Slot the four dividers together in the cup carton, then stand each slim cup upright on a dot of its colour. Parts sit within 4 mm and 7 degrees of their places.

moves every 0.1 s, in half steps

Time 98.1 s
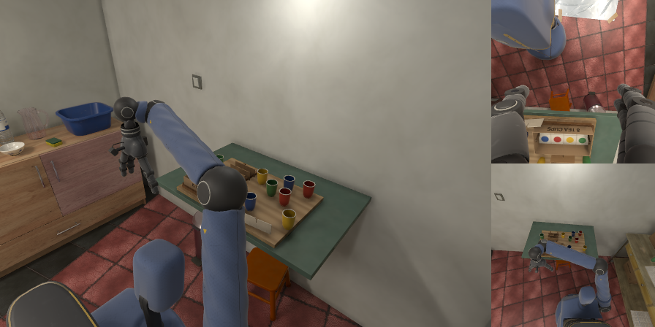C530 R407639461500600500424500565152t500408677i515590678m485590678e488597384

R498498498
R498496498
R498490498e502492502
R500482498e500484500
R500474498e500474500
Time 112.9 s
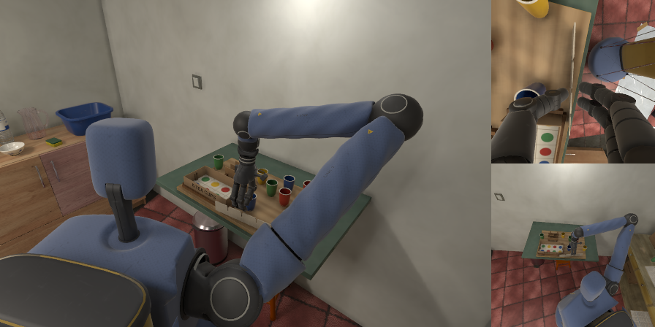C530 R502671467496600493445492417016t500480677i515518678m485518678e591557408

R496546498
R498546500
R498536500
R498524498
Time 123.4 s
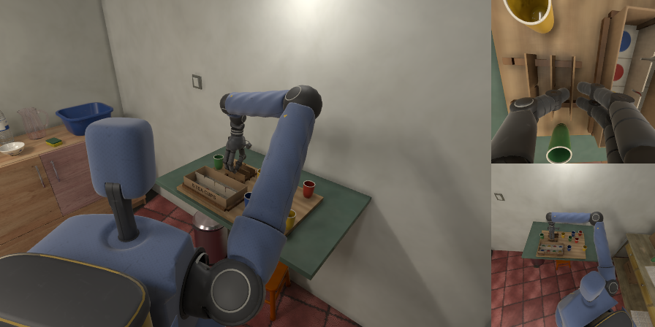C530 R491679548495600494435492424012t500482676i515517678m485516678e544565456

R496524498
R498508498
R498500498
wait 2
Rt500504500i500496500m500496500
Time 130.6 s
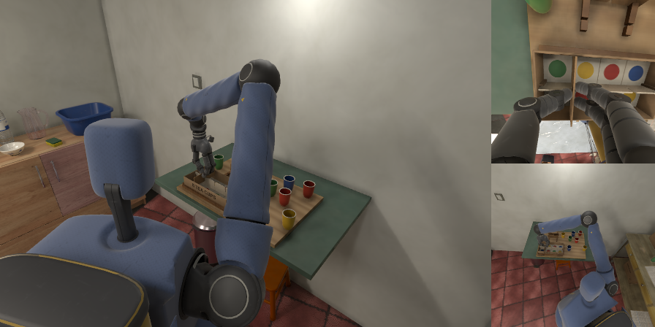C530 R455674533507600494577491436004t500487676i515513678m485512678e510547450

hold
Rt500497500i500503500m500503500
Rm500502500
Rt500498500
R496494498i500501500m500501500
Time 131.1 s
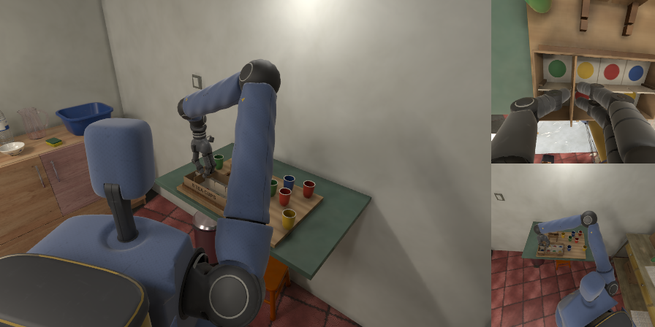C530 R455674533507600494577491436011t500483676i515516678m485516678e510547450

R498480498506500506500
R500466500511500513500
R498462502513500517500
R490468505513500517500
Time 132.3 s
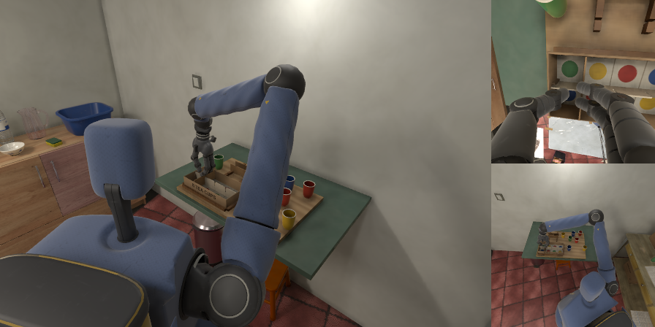C530 R452674535492599506576510436012t500481677i515515677m485515677e528550449

R498520498i500503502m500503502e497508510
Re500506506
Ri500504502m500504502
Rm500505502
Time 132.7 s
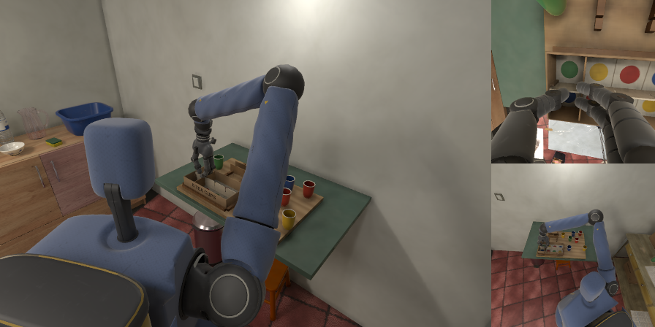C530 R452676535492599506576510436011t500481677i515515677m485515677e528550449

R498506498i500505503
R498492498t500501500i500506503m500506503
R500476500500502500500
R512462505500510500500m500503501
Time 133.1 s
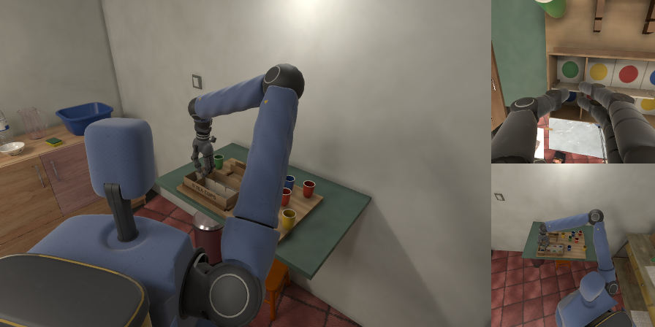C530 R452673535492599506575510435015t500482677i515520680m485520680e528549448

R525456510498522502500i500499499m500499499
R531466514498530502500i500497499m500497499
R531480516498536502500t500499500i500497499m500498499
R529490516496538502500
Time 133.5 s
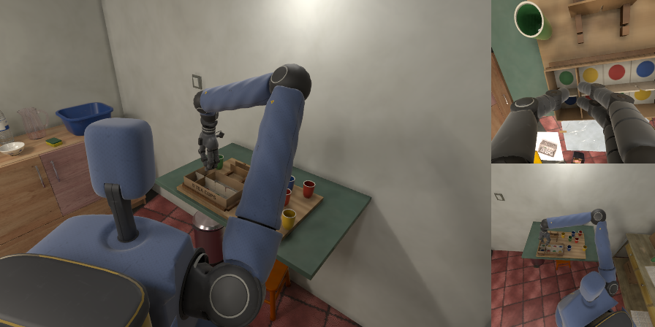C530 R458667538492599507561510422013t500482677i515518679m485518679e532549447

R531490516496538502500i500499499
R531492514496536500500
R533494512496538500500
R531496514494538500500
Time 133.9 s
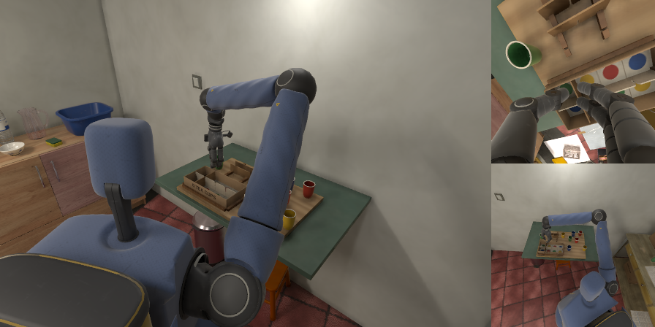C530 R466666541492600506537508407013t500481677i515517678m485517678e536551448

R533496516494538500500
R531496516496536500500e505512510
R533496516496536500500
R533496514494536500500
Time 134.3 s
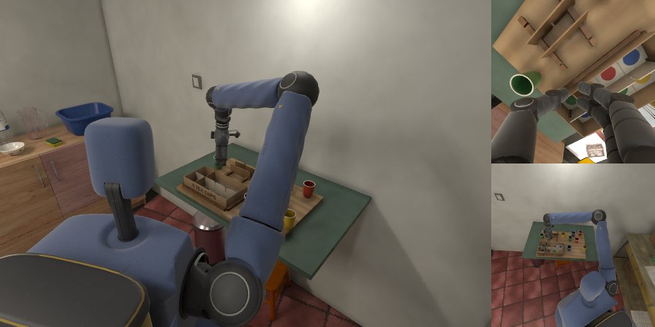C530 R473666545493600504510504401013t500481677i515517678m485517678e539554449

R531496516494538500500
R531496516494538498500
R531494516494538498500
R531496514494536498500
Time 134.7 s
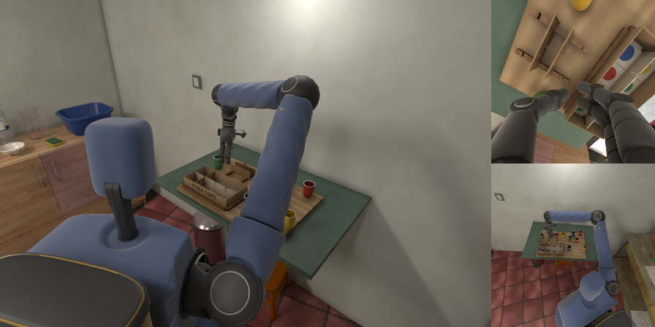C530 R481665549494600501482500402013t500481677i515517678m485517678e540557451

R531496514494536498500
R533496516494536498500
R533494516494538498500
R531496516494538498500
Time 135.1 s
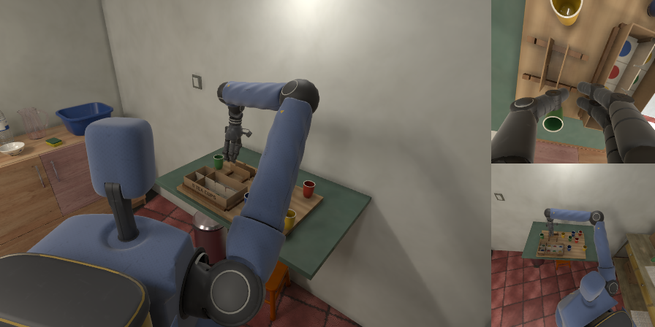C530 R489665553494600497453495412013t500481677i515517678m485517678e541560454

R531498516494536498500e487516517
R533504516492532498500
R531506514494526498500
R521514509
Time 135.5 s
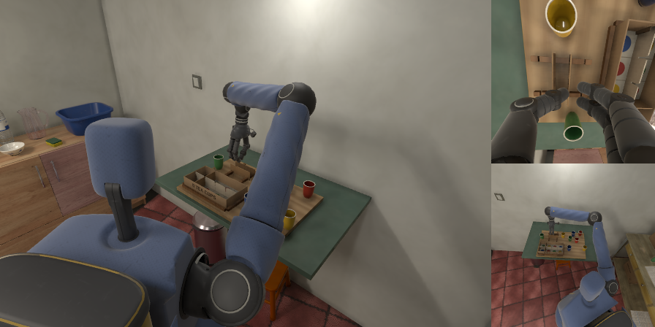C530 R496666556495600494435492424013t500481677i515517678m485517678e539563456

R508514502500504498500
R500510498
hold
hold
hold
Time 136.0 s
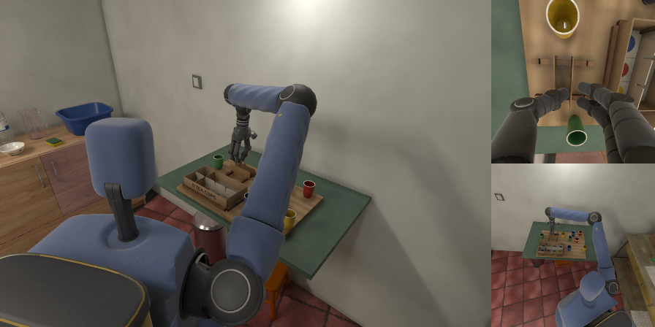C530 R497668556495600494435492425013t500481677i515517678m485517678e540565457

hold
R498514498
R498532496
R498546496
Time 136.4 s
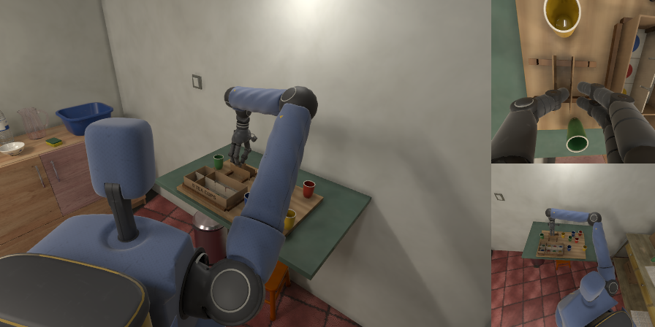C530 R497672556495600494435492425013t500481677i515517678m485517678e541567458

R498548498
R498540498
R496524498
R498508498
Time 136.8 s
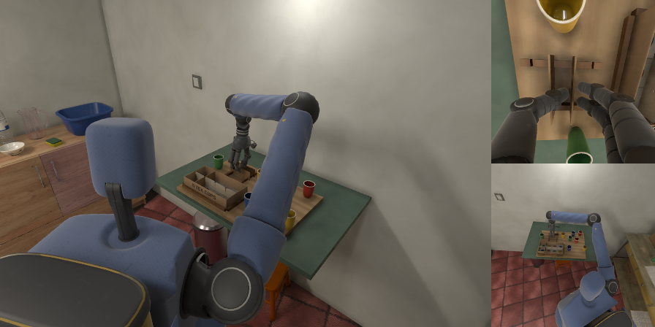C530 R497681556495600494435492425013t500481677i515517678m485517678e544571460

hold
hold
hold
Rt500506500i500495500m500494500
hold
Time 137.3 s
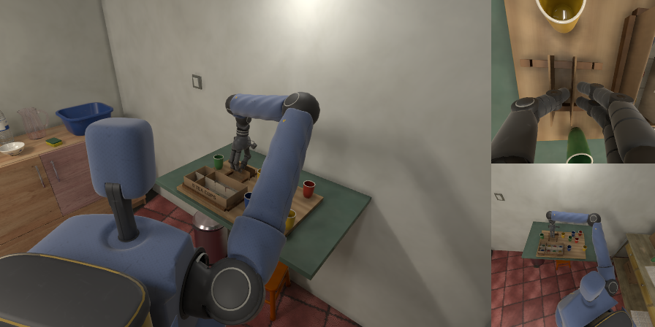C530 R497681556495600494435492425008t500484677i515515678m485515679e544572460

Rt500506500i500495500m500494500
Rt500506500i500495500m500494500
Rt500505500i500495500m500495500
Rt500502499i500499500m500498499
R496498498t500508495i500495497m500493496
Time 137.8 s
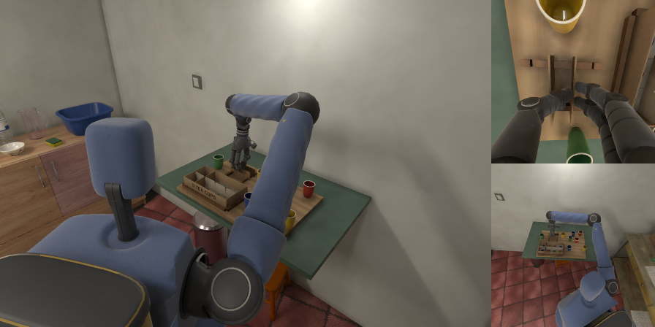C530 R497681556495600494435492425000t500488678i515511679m485511679e544572460

Rt500515492i500489495m500488494
Rt500519490i500486493m500485493
hold
R498490498
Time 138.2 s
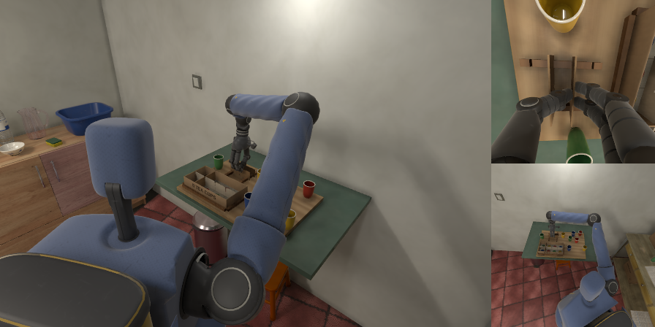C530 R497681556495600494435492425000t500490676i515509677m485510678e544572460

R498476498
R496460498500496500500
R494446496500486500500
R491444491500474500500e469464488
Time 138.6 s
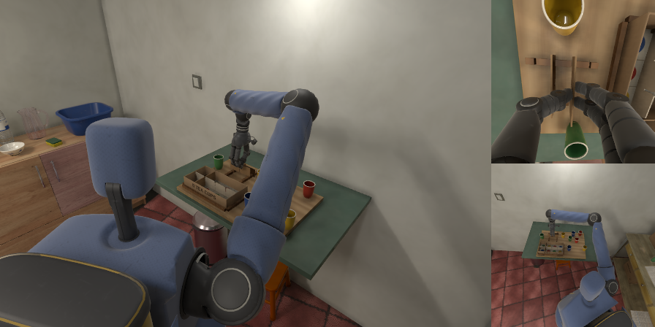C530 R497674556495600494438492422000t500490676i515509677m485509678e542568458

R489452487500468500500
R483462483500464500500
R481468479500462500500
R478472475500462500500
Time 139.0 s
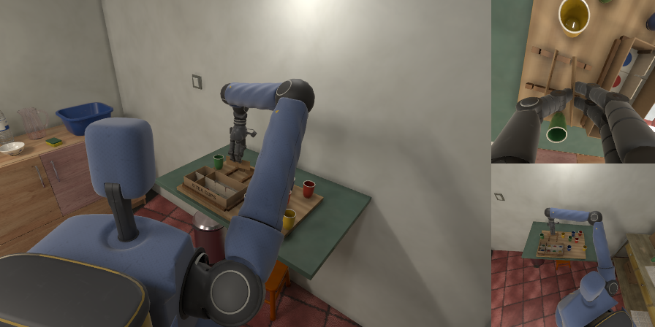C530 R495666553496600493457492410000t500490676i515509677m485510678e537560454

R476476472500462498500
R474482470498462498500
R472486468498464500500
R472490468500464502500
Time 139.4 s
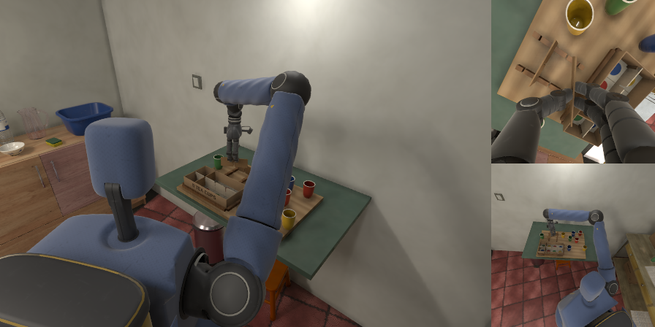C530 R489662547499600492487492401000t500490676i515509677m485510678e533554451

R474492466500462500500
R472494466500462500500e483478487
R470496468500464500500e489484489
R470496468500462500500e502498498
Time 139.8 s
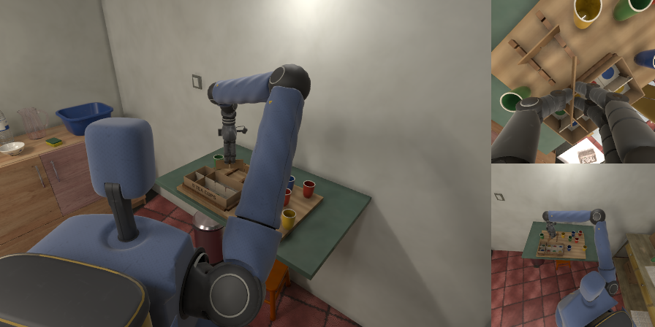C530 R484661540501600492514492401000t500490676i515509677m485510678e531549447

R472496468500462500500e504502500
R474496468500462500500
R472496466500462500500
R470496466498464500500
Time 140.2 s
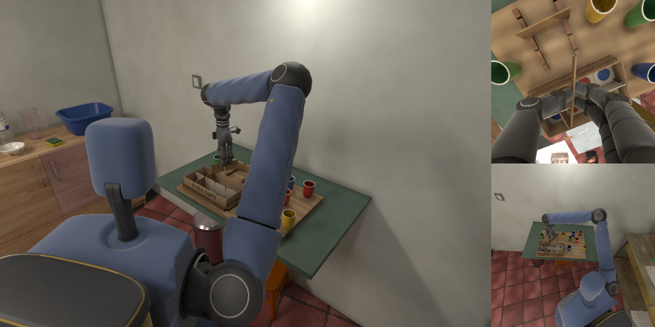C530 R478661534504600493542492409000t500490676i515509677m485509678e531546445

R470496466498464500500
R472496468500464500500
R472496466500462502500
R472500466500464502500
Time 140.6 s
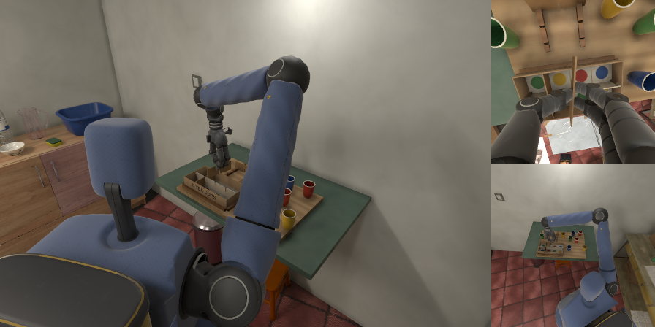C530 R473661527505600494565492424000t500490676i515509677m485509678e529542442

R470506466500470500500
R474514472500480500500
R485516483
R494514494
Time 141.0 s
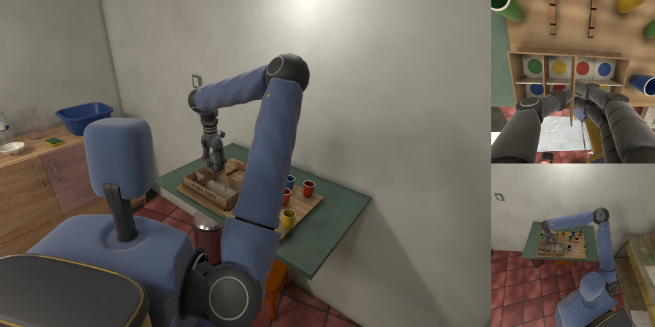C530 R468664522506600495576492435000t500490676i515509677m485509678e529541441

hold
hold
hold
hold
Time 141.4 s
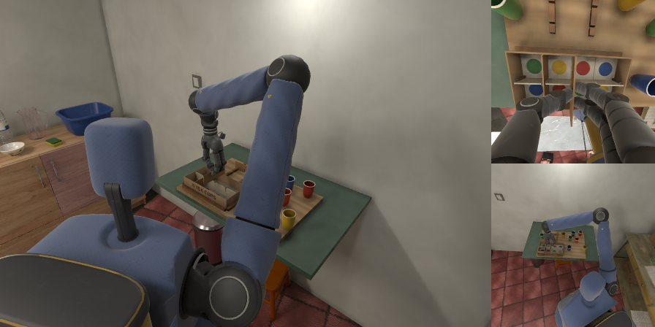C530 R468665521506600495575492435000t500490676i515509677m485509678e529542441

hold
R500500500496498508500
R500502498493498514500
R502508498495498512500
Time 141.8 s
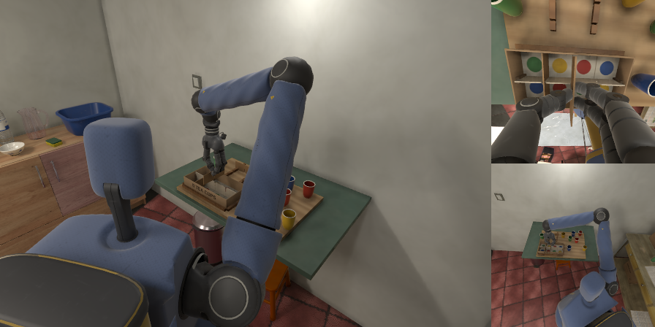C530 R468665521501600492576494436000t500490676i515509677m485509678e533544442

R500512500
R498510502
R500506504
R500506500502500498500e494502504
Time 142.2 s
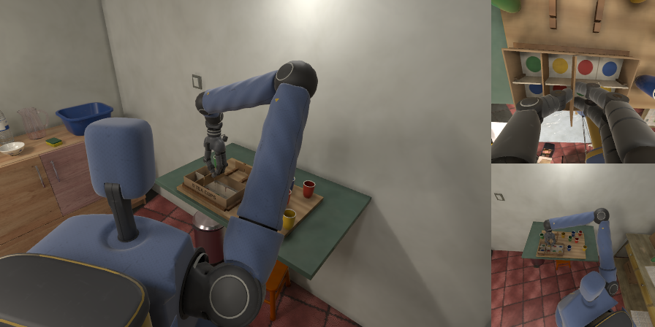C530 R469667522499600492577496436000t500490676i515509677m485509678e535546443

R498510496504500496500
R494512494508500495500
R493514492508500493500
R492516494
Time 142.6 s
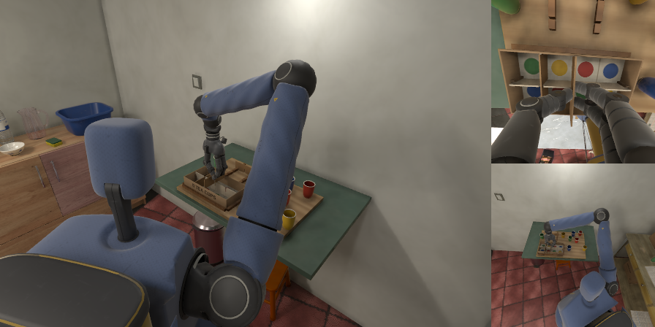C530 R469670521502600496577496436000t500490676i515509677m485509678e534545443

R494518498502500498500
R498518498
R500514498
hold
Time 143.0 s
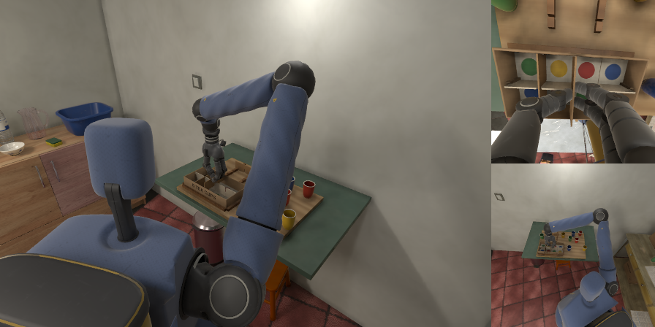C530 R468673521503600497577496436000t500490676i515509677m485509678e534546444

hold
hold
Rt500509496i500493497m500492497
Rt500500499i500499500m500499500
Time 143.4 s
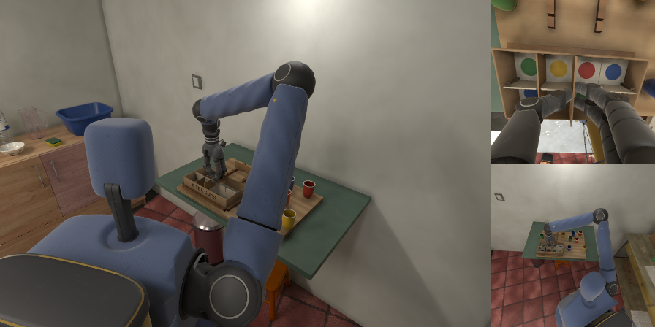C530 R468674521503600497577496436000t500489676i515510677m485510678e534546444

Rt500498500i500501500m500501500
Rt500498500i500503500m500503500
Rt500497500i500504500m500504500
Rt500495500i500505500m500506500
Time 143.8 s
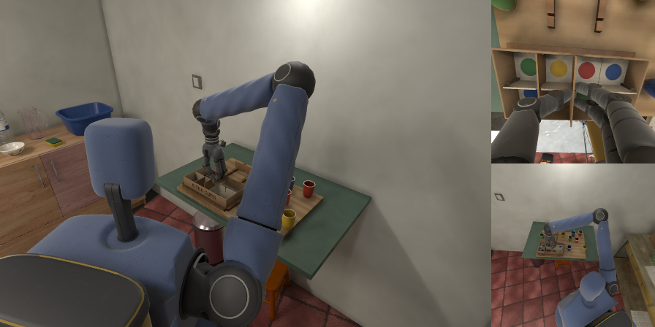C530 R468674521503600497577496436005t500486676i515513677m485513678e534546444

Rt500495500
hold
hold
Ri500501501
R498488498502500502500
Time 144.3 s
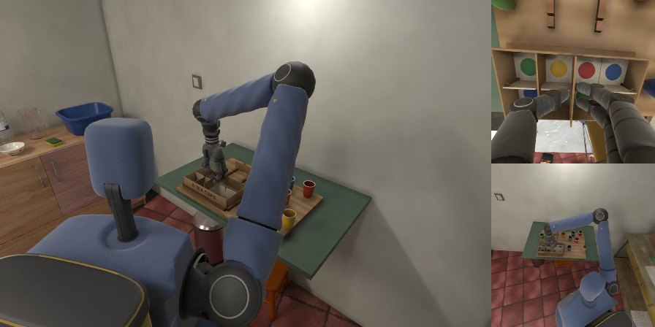C530 R468674521503600497577496436013t500482676i515516678m485517678e534547444

R498472498506500506500
R498462500509500511500
R494462504511500513500
R488476507509500511500
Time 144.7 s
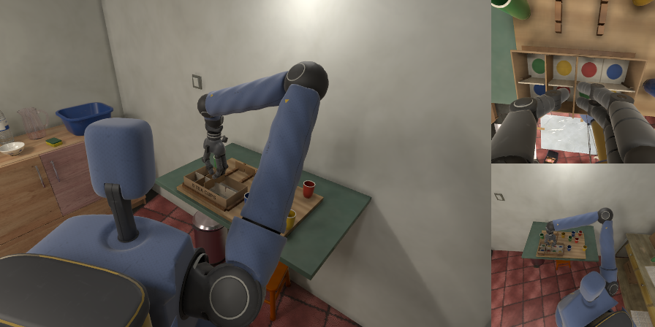C530 R468667522496600504577506436013t500482676i515517678m485517678e541545440

R483490511507500508500
R483504511506500506500
R490512505
R496522498
